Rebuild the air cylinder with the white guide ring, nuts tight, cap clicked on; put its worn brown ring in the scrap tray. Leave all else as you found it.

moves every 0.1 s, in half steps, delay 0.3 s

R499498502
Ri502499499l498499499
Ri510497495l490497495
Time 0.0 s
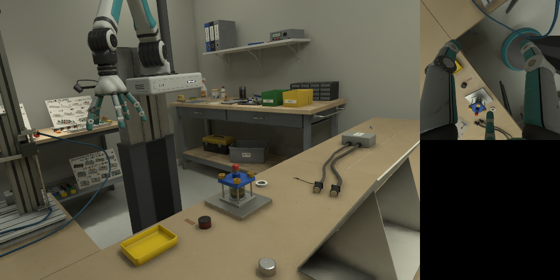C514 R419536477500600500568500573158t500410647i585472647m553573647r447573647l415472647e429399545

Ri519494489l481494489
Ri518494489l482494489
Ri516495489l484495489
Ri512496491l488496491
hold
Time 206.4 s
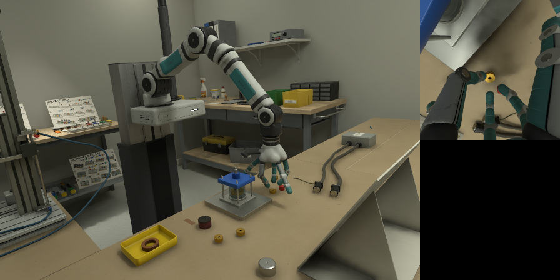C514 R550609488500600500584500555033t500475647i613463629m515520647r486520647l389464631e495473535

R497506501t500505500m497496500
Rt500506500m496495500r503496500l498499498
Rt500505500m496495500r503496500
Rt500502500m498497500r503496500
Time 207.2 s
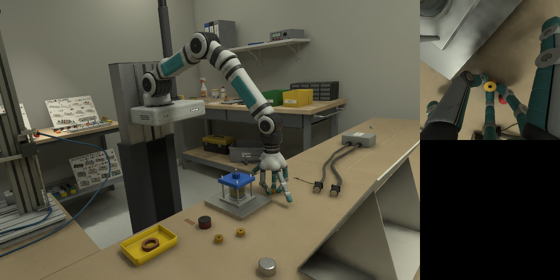C514 R550615488500600500584500555022t500481648i613463629m511515648r489515648l389464631e497478534

R491426501500494500500i494502505l506502505
R485404501498486499500t500508496i494502505l506502504
R471392498497468501500i494502504l504502503
R456396499497448501500i494502504l503501502
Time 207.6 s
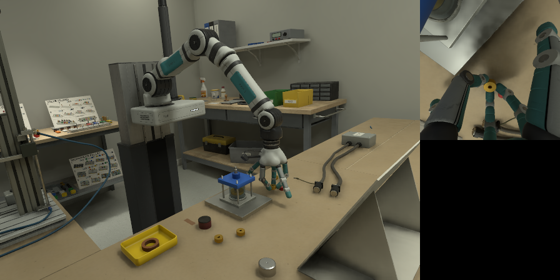C514 R550609488500600500583500556020t500483646i607465634m511515647r489515647l394465635e496475535

R437414498497426503500i494502504l505502503
R422434497494408504500i494502504
R419460495496402505500i493502504l505501503
R419480495495404507500i493502504l505501503
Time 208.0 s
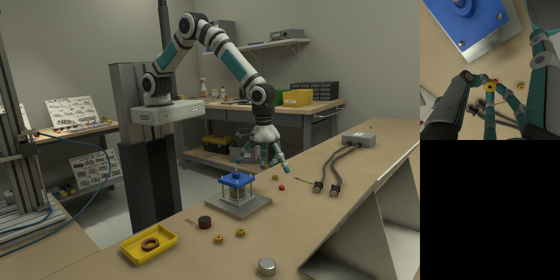C514 R543587487501600498563501578020t500482646i600467639m511515647r489515646l399467639e487458540

R425498496495410507500i494502503l504501502
R432508498495420507500
R449514498496440505500
R468516501497462503500l502501501
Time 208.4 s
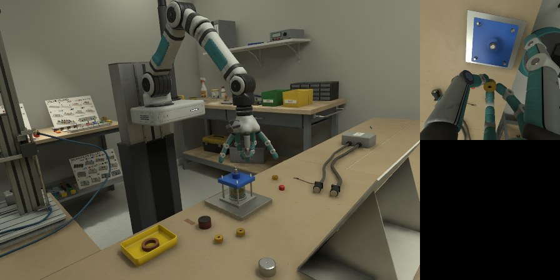C514 R525580486500600494496506600020t500482646i592470643m511515647r489515646l406469643e476447544

R483510500499480502500
R494504500499494502500
R498498499
Rl502501501
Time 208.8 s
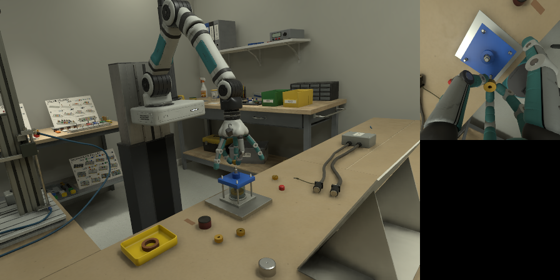C514 R516583486500600491457508590020t500482646i590471645m511515647r489515646l408470644e472444543

hold
hold
R500508500
R500516500
R498520499
